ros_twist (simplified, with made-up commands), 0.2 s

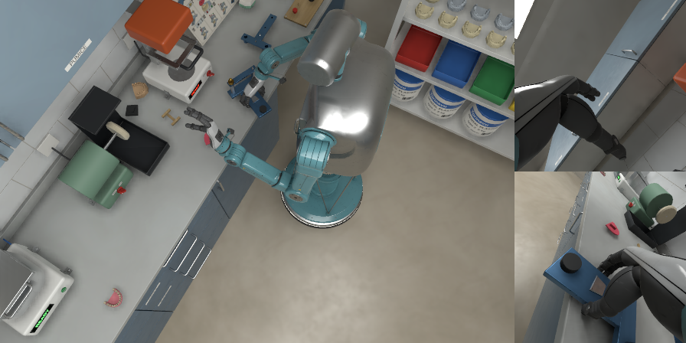R 375 -75 917, 0 -1 -100, 61 79 -1, 62, tips 14 8 124, 23 85 126, 6 85 125. L 497 217 1236, 97 -6 22, 23 8 -97, 96, tips 15 12 123, 21 -106 124, 4 -106 125. Base. Camera -15 737 2548, 16 -29 -94, -95 -30 -7

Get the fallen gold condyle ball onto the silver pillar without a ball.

right_twist: {linear: {x: -0.002, y: 0.007, z: -0.001}, angular: {x: 0.03, y: 0.01, z: -0.04}}
right_gripper: {position: 0.048}
right_thumb: {thumb_x: 0.000, thumb_y: 0.000, thumb_z: 0.000}
right_index: {index_x: 0.000, index_y: 0.000, index_z: 0.000}
right_middle: {middle_x: 0.000, middle_y: 0.000, middle_z: 0.000}
left_twist: {linear: {x: 0.000, y: 0.000, z: 0.000}, angular: {x: 0.00, y: 0.00, z: 0.00}}
left_gripper: {position: 0.096}
left_thumb: {thumb_x: 0.000, thumb_y: 0.000, thumb_z: 0.000}
left_index: {index_x: 0.000, index_y: 0.000, index_z: 0.000}
left_middle: {middle_x: 0.000, middle_y: 0.000, middle_z: 0.000}
cmd_vel: {linear: {x: 0.000, y: 0.000}, angular: {z: 0.00}}
